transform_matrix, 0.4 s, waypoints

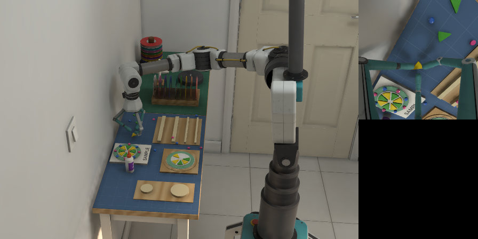R 675 -131 758, 0 0 -100, -98 -19 0, 22, tips 0 -18 167, 15 9 167, -15 8 167. Base. Camera 109 1666 2099, 16 -81 -56, -98 -20 0
matrix: 0.194 -0.981 -0.001 0.675 -0.981 -0.194 0.000 -0.131 0.000 0.001 -1.000 0.758; gripper: 0.022; thumb: 0.000 -0.018 0.167; index: 0.015 0.009 0.167; middle: -0.015 0.008 0.167
base: 0.000 0.000 0.000

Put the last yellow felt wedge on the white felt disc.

matrix: 0.203 -0.979 0.003 0.674 -0.979 -0.203 -0.004 -0.131 0.005 -0.002 -1.000 0.738
